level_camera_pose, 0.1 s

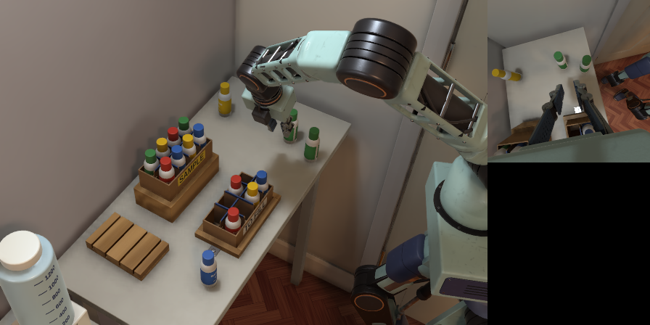R 108 1013 1042, 21 90 38, 88 0 -48, 27. Camera 1153, 2 74 68, 100 -3 0
R527753511521590538588500452027

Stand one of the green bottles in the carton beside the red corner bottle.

R530752519526590534580500440027
